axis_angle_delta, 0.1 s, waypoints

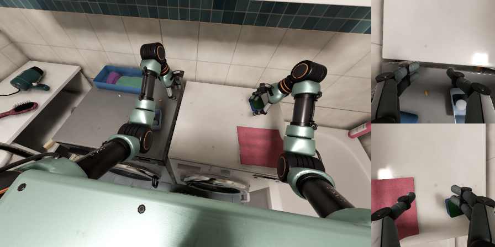R 600 -263 976, 17 31 -94, 99 -1 17, 70, tips 0 -44 145, 12 43 146, -12 43 146. L 626 132 979, 14 -29 -95, -99 0 -15, 54, tips 0 36 146, 12 -35 147, -12 -35 146. Base. Head 9 57. Camera 124 7 1486, 53 8 -84, 15 -99 0

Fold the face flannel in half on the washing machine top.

right position: 0.0 0.1 0.1; rotation: 0.30 -0.94 0.18 0.5; gripper: 7.0; thumb: 0.0 0.0 0.0; index: 0.0 0.0 0.0; middle: 0.0 0.0 0.0
left position: 0.0 0.1 0.0; rotation: -0.66 -0.74 -0.12 0.8; gripper: 5.4; thumb: 0.0 0.1 0.0; index: 0.0 0.0 0.0; middle: 0.0 0.0 0.0
base: -0.1 -2.8 0.0
head: -0.1 0.0
